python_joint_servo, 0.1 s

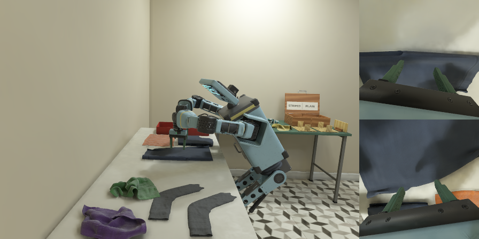R joints 142 28 -104 102 -72 78 -25, 497 -86 103, -1 8 -100, 100 9 0, 76. L joints 136 34 -98 101 -79 84 -36, 520 139 91, 0 -5 -100, 98 -19 1, 76. Torso joints 314. Base. Camera 526 1806 597, -1 -98 -19, -100 0 3
right.servo_j([2.486, 0.487, -1.810, 1.781, -1.258, 1.366, -0.430])
right.gripper.move(0.076)
left.servo_j([2.375, 0.599, -1.718, 1.758, -1.374, 1.473, -0.628])
left.gripper.move(0.076)
torso.move(0.314)
base.move(0.000, 0.000, 0.000)

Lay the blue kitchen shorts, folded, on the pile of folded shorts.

right.servo_j([2.465, 0.475, -1.863, 1.782, -1.288, 1.291, -0.326])
left.servo_j([2.347, 0.625, -1.729, 1.783, -1.386, 1.426, -0.508])
torso.move(0.313)
